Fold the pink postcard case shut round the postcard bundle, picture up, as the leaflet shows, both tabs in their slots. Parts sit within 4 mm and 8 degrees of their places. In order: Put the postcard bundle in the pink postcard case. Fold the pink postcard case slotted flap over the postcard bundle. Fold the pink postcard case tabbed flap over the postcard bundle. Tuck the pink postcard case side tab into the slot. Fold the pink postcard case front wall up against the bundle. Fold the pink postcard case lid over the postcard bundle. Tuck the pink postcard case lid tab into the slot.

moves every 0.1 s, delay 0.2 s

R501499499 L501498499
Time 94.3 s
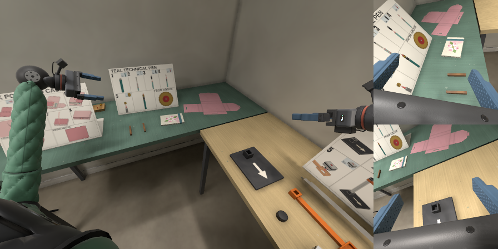C539 R603576352460552576592521534110e676621222 L401575408575542551534541415110e350644295

hold
L502498500501500501500
R500499498 L504498503502500501500
L507498506504500502500
L510497510505499503500
L514497513506499504500
L517496515508499505500
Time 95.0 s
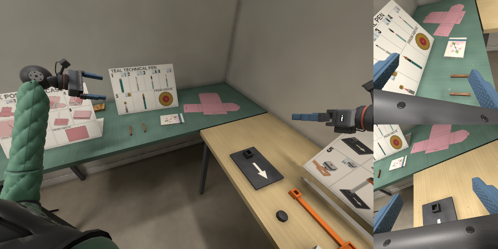C539 R603576352460552576592521534110e676621222 L403575411574542552533545417110e350644296

L519496517510499505500e500495510
L521495519511499506500
L524494521513499508500
L527493521515500509500e503493516
L530493522516500510500e502492516
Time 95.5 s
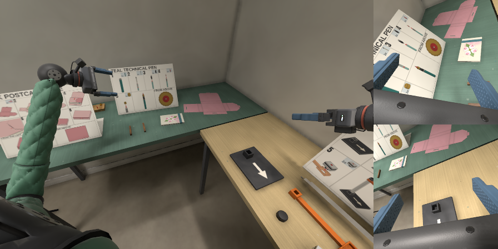C539 R603576352460552576592521534110e676621223 L412574420569540560529561426110e350641301

L532491522518500511500e502491517
L535490522519500511500e503491518
L538489521522501512500e503490519
L540488518524502514500e503489519
L544487515525502516500e503488520
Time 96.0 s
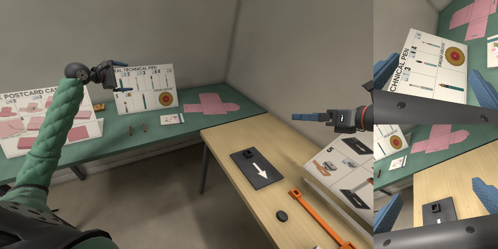C539 R603576352460552576592521534110e676621222 L429571433562532571515585449110e351637309

L547485512527502516500e504487521
L548484509529503517500e504487520
L548481507533504519500e504487521
L546476506538503521500e504485521
L538472505540502521500e504486520
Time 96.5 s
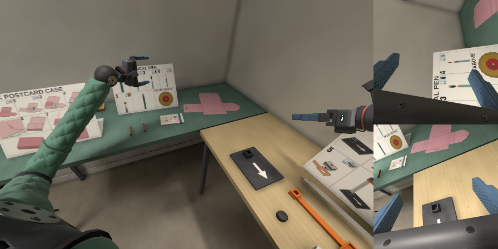C539 R602576352460552576592521534110e676621222 L452564440559513580485599495110e352631318

L531467504543501521500e505486519
L524466502544499522500e505487517
L522464499547498524500e505485518
L524465494549497526500e504483519
L529469487550497528500
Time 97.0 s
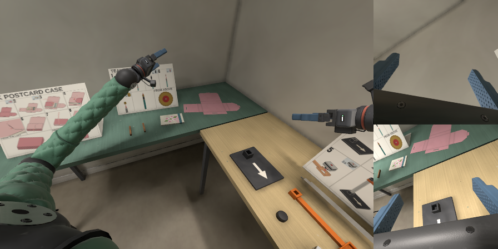C540 R602576352460552576592521534110e676621222 L470549443562476575451562561110e353623327

L534475480549497529500
L536483476546497528500
L536490474544498527500
L534496474541499525500
L531501474539499524500
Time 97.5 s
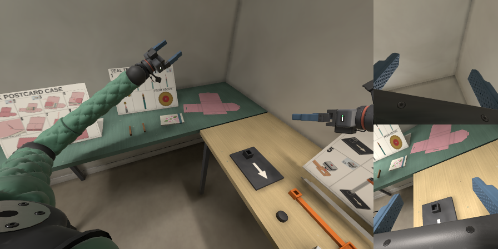C540 R602576352460552576592521534110e676621222 L487537435577457546439467572110e353612336

L529507473539499524500
L525512475538500523500
L521516478536501522500e497473510
L518520480536502522500e498472510
L513522482535503521500e498474508
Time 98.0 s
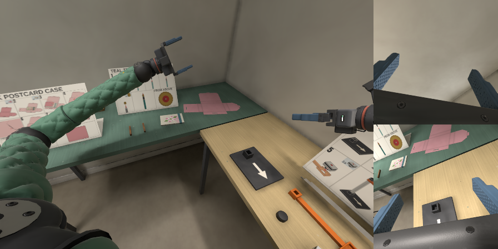C540 R602576352460552576592521534110e676621222 L502541422593470520466409524110e352598343

L508526484534504521500e499477507
L504528487534504520500e497477505
L500530490533505520500e498478505
L497529492530506519500e500480505
L494530495528506519500e500482504
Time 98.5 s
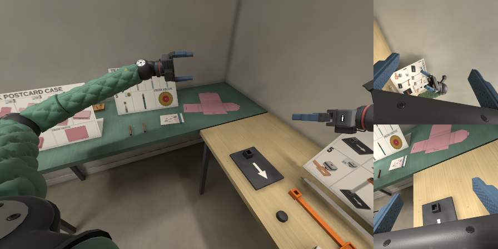C540 R602576352460552576592521534110e676621222 L507555414600499504501407462110e349584345

L490530497526507518500e498483502
L487529499525507517500e499484502
L485527501523507517500e498485501
L483526501521507517500e500486502
L482524502520508516500e499488501
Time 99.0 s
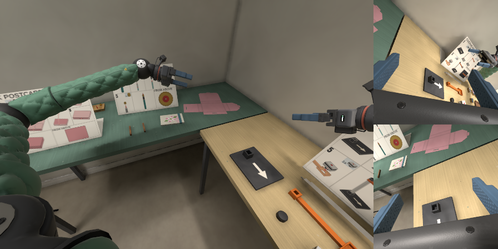C540 R602576352460552576592521534110e676621222 L502572413595530499519441422110e346574344

L482521503518508514500e501490502
L482519504515507514500e499490501
L482518504513506513500e501492502
L482516504512506512500e500493501
L483514503511506511500e499493500
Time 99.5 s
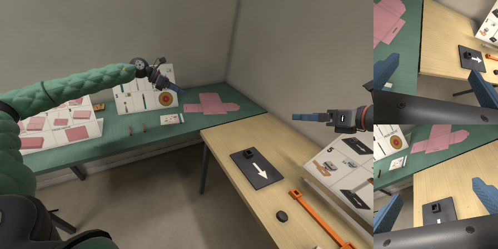C540 R602576352460552576592521534110e676620222 L493584415584555501518475405110e344567343

L485511503509505509500e499495500
L486509503508504508500
L488506502506503507500
L491505501505503505500
L494503501504502504500
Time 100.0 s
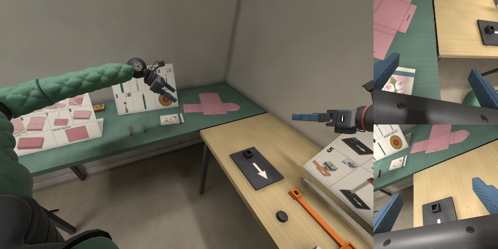C540 R602576352460552576592521534110e676621222 L484592418574567505511495401110e342563341

L496502500
hold
hold
hold
hold
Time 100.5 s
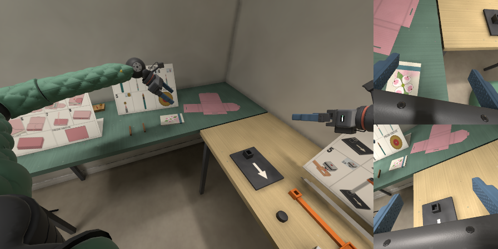C540 R602576352460552576592521534110e676621222 L482593419571570506509500400110e341563340

hold
L501496498
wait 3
Le503498504
R501498499e499501503 Le504497505
R501496499e498499503
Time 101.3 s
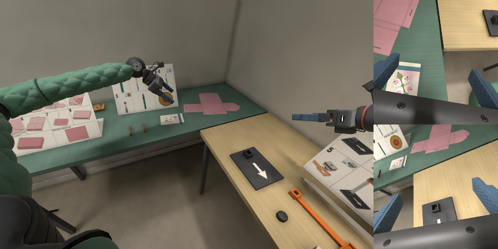C540 R602576352460552576592521534110e676621222 L482593418571570506509500400110e341563341

R500494498e498497502
R500494498e499497503 L500500498
R500492499e499495503 Le504497504
R501490499e498493503 Le504495504
R501488499e498492503 Le504493504
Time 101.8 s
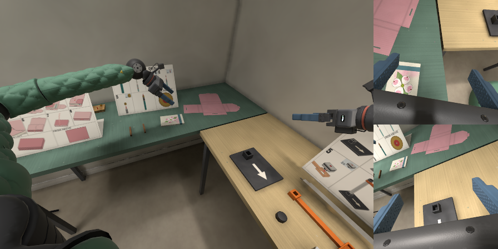C540 R603576352460552576592521534110e676621222 L482595418571570506509500400110e341562340

R500488498e499491503 Le504494504
R500487498e499490503 Le504493504
R500485499e499488503 Le504492504
R500484499e499487503 Le504490505
R500483499e499486503 Le504490505
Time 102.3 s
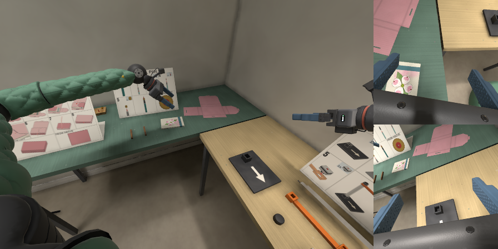C540 R602576352460552576592521534110e676622222 L482601418571570506509500400110e341564340

R501482498e498485503 Le505489505
R501481498e498484503 Le505488505
R500480499e498483503 Le505487505
R500478499e499482504 Le505487505
R501477499e499481504 L500499499e505487505
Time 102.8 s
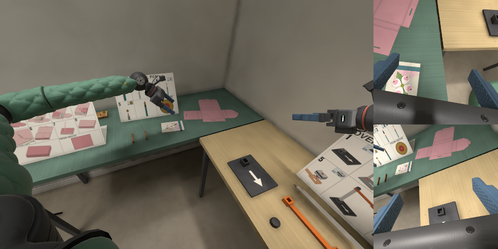C540 R602576351460552576592521534110e676622222 L482610418571570506509499400110e341567340

R501478498e499482503 Le505488505
R500477498e499481504 Le506487505
R500476498e499480505 Le506487505
R500476499e499480505 Le506488505
R501475499e499479505 Le506487505
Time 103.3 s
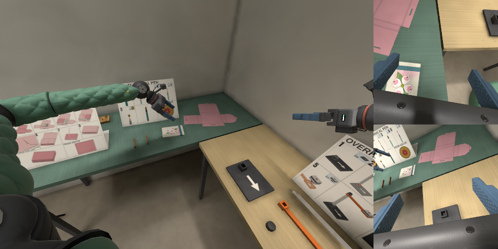C540 R602575351460552576592521534110e676622222 L482621418571570506509500400110e341569340

R501474499e499480505 Le506487506
R501475498e499480505 Le506487506
R500477498e499481504 Le506488506
R500479498e498482503 Le507488506
R500478499e498481503 Le507488506
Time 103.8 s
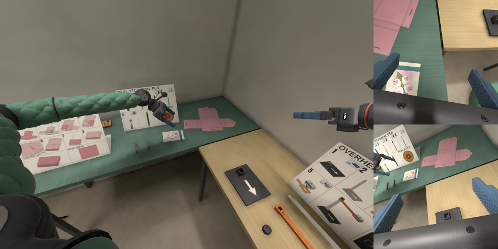C540 R602574351460552576592521534110e676621222 L482632418571570506509500400110e342573340

R500477499e498480504 Le507488506
R501476499e499480504 Le508487506
R501477498e499481504 Le508488506
R501477498e499481504 Le508489506
R500479498e498482504 Le507490506
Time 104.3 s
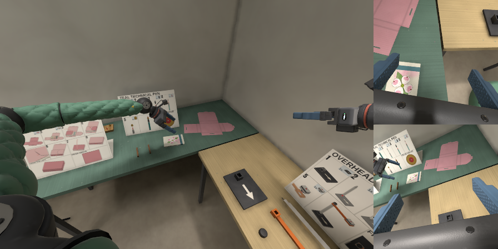C540 R602574351460552576592521534110e676621222 L482644418571570506509499400110e343577341

R500478498e498482504 Le508489506
R500477499e498480504 Le508489506
R500477499e498480503 Le509489506
R500479498e498481502 Le509489506
R501479498e498481502 Le509488507
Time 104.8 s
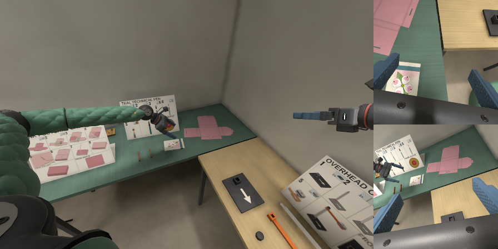C540 R602574351460552576592521534110e676621222 L482655418571570506509500400110e345580342

R501480498e498482502 Le509489506
R501482498e498483503 Le509491506
R500483498e498485503 L500498499e508493506
R500483498e498487505 Le508494505
R500485499e498489505 Le508495505
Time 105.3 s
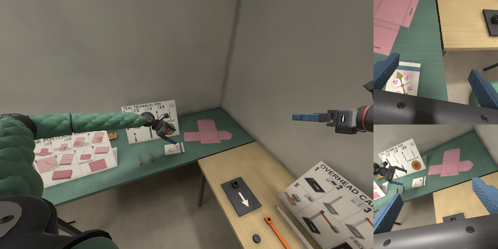C540 R602576351460552576592521534110e676622221 L482666418571570506509500400110e347584343

R500486499e499490505 L500498498e507496505
R501487498e499491505 Le507496505
R501488498e499492504 Le507497505
R500490498e498493504 Le507498505
R500491498e498495505
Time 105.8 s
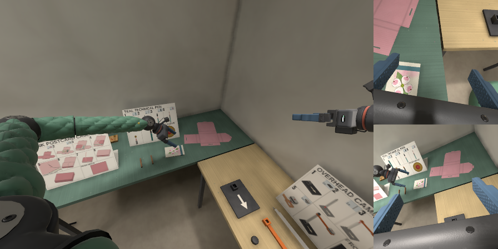C540 R602576351460552576592521534110e676621221 L482673418571570506509499400110e349587343

R500493498e498497505
R501494498e499498505
R501495499e499499505
hold
R500498498
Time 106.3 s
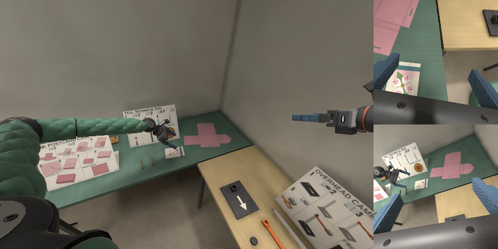C540 R602576351460552576592521534110e676621221 L482676418571570506509500400110e349588344

hold
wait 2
L501498498
B501500500
L501498497 B501501500
L502498497 B502502501
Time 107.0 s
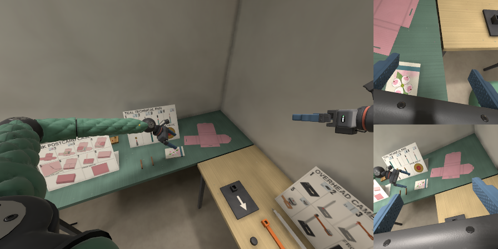C540 R602576351460552576592521534110e676621221 L482676417571570506509500400110e349588344

L502498496 B503502501
L502498496 B503502501
L503498495500501500500 B503502501
L503498493 B504503501
L503498492 B505503501
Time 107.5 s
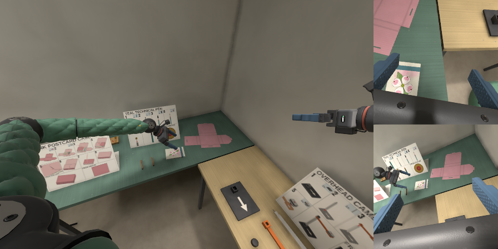C540 R602576351460552576592521534110e676621220 L483676416571570506509500400110e350588343

L503498493 B506503501
L504498493 B506504501
L505498492 B506505501
L505499491 B507505502
L505499490 B508505502
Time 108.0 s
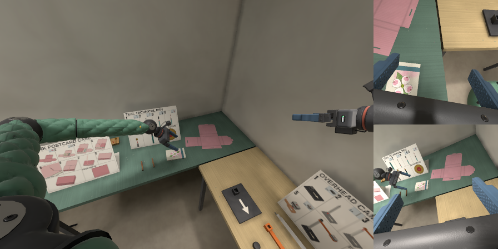C540 R602576351460552576592521534110e676621220 L485676413571570506508500400110e349588343

L505499489500501501500 B508505502
L506498489 B508506502
L506498488501501500500 B509506502
L506498488 B510506502
L506498488 B510507503
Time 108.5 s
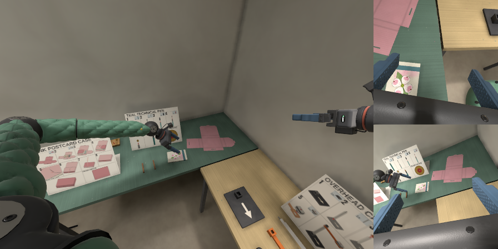C540 R602576351460552576592521534110e676621220 L487676408570571505508500400110e349588343

L507498487 B510507503
L507499486500501500500 B511507503
L507499486 B511508503
L508498485 B512508503
L508498485 B512508502
